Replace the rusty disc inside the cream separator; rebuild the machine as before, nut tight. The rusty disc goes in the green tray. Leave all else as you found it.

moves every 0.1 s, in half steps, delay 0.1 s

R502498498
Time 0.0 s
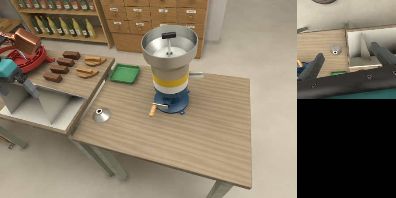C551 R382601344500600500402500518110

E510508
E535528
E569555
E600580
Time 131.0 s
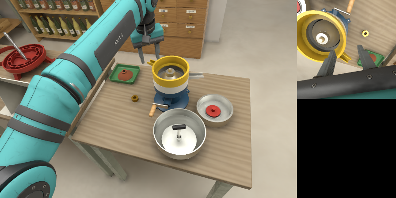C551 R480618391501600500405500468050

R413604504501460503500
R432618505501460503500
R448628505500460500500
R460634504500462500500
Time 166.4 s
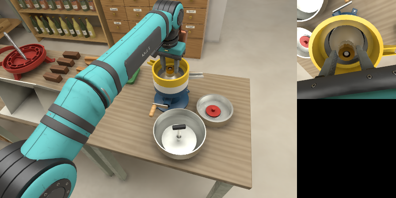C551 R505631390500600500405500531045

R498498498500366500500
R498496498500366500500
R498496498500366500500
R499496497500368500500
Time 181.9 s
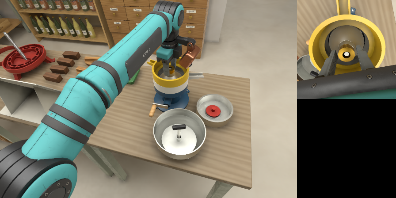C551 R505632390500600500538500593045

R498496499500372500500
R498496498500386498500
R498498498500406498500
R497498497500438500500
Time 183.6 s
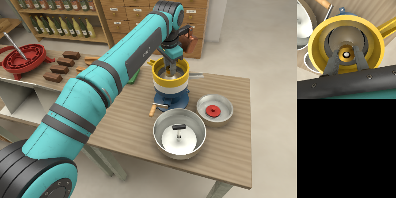C551 R505632390501600500462500592033

R499498497502566501500
R499498498500566500500
R496498497500566500500
R498498498500566500500
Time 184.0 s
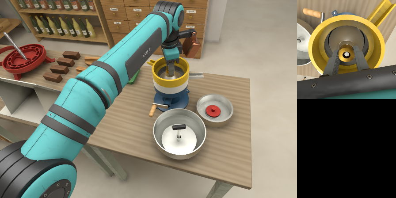C551 R505632390500600500495500600033

R498498498500568500500
R498498498500568500500
R498498498500568500500
R498498499500566500500
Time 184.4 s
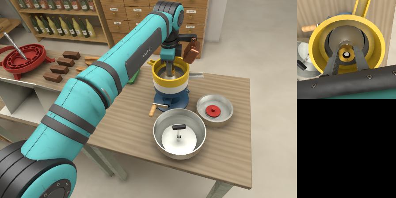C551 R505632390500600500534500594033

R497498499500566500500
R497498499500566500500
R497498499500566500500
R497498497500566500500
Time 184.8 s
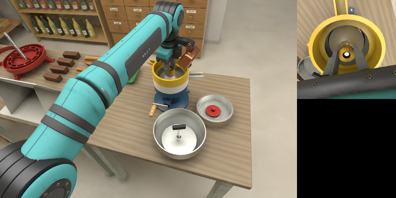C551 R505632390500600500567500574033

R497498497500566500500
R498498499500566500500
R498498499500568500500
R498498499500568500500
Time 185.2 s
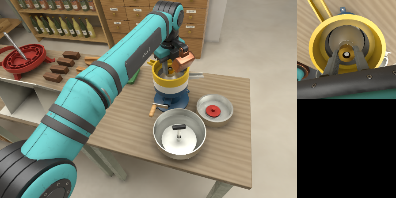C551 R505632390500600500590500543033

R496498498500566500500
R496498499500566500500
R498498498500566500500
R498498498502568500500
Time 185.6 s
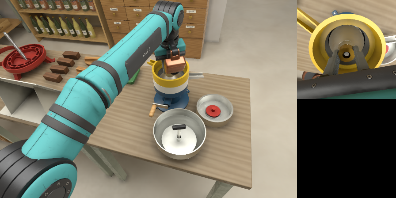C551 R505632390500600500600500505033

R498498498500558500500
R498498498500536500500
hold
hold
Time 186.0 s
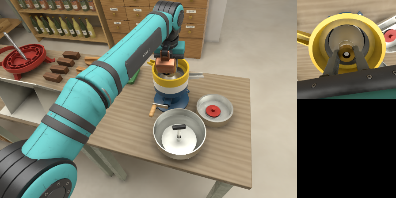C551 R505632390500600500597500476033

hold
hold
R498498499500474500500
R498498499500446500500
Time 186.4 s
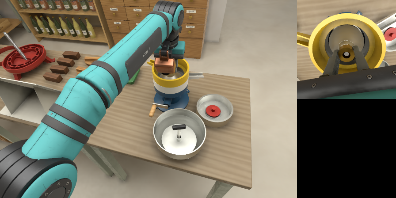C551 R505632390500600500597500478033

R498496498500410500500
R496494499500386500500
R496492498500370500500
R496492497500364498500
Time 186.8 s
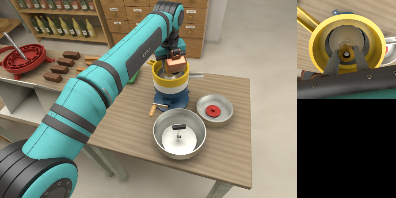C551 R505632390500600500593500536033

R497492497501362498500
R497492498501362498500
R497490497500362500500
R496490498500362500500
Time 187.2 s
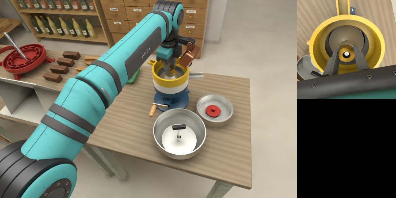C551 R505632390500600500538500592033

R497490497500364500500
R498492498500364500500
R496492498500362500500
R496492497500366500500
